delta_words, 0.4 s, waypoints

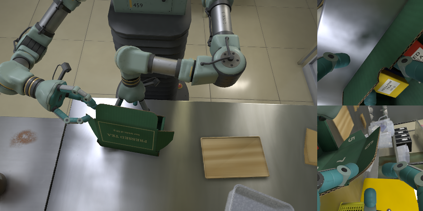R -185 560 269, 93 17 -31, -9 -73 -67, 37, tips 0 -26 146, 23 13 146, -23 13 146. L -79 736 348, -2 97 -24, 81 -13 -57, 61, tips 0 38 147, 33 -19 147, -33 -19 147. Base. Camera 789, 2 89 45, 100 -2 0

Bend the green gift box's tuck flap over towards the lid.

R right 48 down 3 near 1 cw 2 close 5t500503500i497498500m503498500 L away 2 cw 3 close 1t500499500i500500500m500500500 B500500500
